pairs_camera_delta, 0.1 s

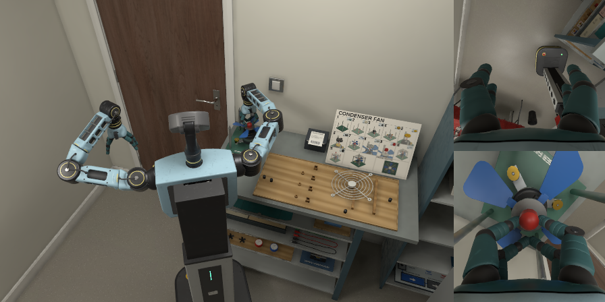R 124 -165 2082, 4 72 69, -98 18 -13, 22, tips 17 -19 130, 19 19 130, -19 5 126, -19 -5 126. L -495 -18 1712, 4 73 68, 98 -15 11, 112, tips 19 66 131, 19 -66 131, -19 -66 131, -19 66 131. Base. Camera 1457, -4 -73 -69

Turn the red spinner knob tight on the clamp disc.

R: position x=+0 y=-1 z=-1 rotation rx=+0.0 ry=+0.8 rz=+0.7 grip=-15 thumb thumb_x=+0 thumb_y=+12 thumb_z=-5 index index_x=-2 index_y=-19 index_z=-9 middle middle_x=+0 middle_y=-10 middle_z=-6 ring ring_x=+0 ring_y=+10 ring_z=-6 | L: position x=+0 y=+0 z=+0 ring ring_x=+0 ring_y=+0 ring_z=+0 | base forward=+0 left=+0 turn_left=+0.0
